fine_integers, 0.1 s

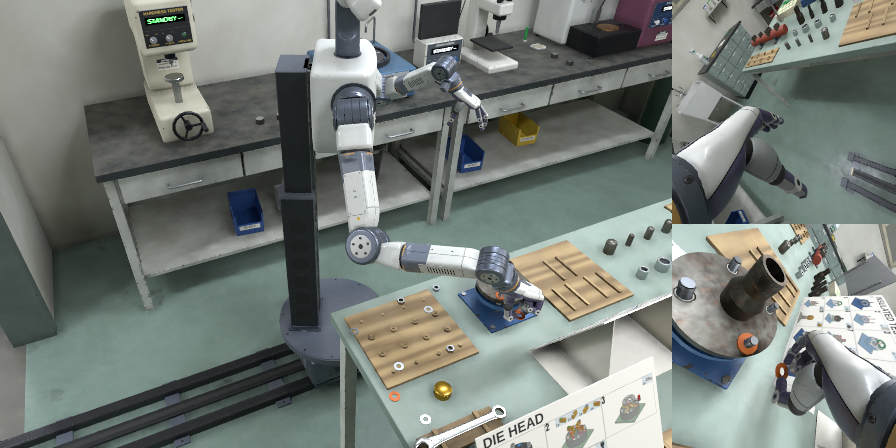R 508 -561 881, 11 -22 -97, 90 43 0, 12, tips 17 28 107, 18 64 108, 6 45 63, -10 42 57, -22 41 51. L 477 244 1016, 0 0 -100, -97 26 0, 96, tips 15 12 123, 21 -106 124, 4 -106 125, -13 -107 122, -28 -104 102. Base. Camera 72 -1501 1906, -3 79 -61, 100 3 -1
50844,-56128,88116,15606,24733,-1946,1165,1700,2787,10695,1773,6443,10794,648,4461,6271,-1042,4225,5657,-2182,4142,5128,47688,24428,101574,19150,-24885,-42,9600,1508,1200,12308,2107,-10566,12423,400,-10620,12530,-1251,-10690,12154,-2812,-10438,10221,0,0,0

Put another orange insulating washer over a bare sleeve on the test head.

50842,-54077,93607,15819,24612,-1978,0,1733,3380,10444,1805,5781,10513,649,4464,6262,-1063,4247,5641,-2114,4060,5187,47703,24415,101542,19151,-24884,-50,9600,1508,1199,12309,2107,-10565,12424,400,-10619,12530,-1251,-10690,12154,-2812,-10438,10221,0,1,2
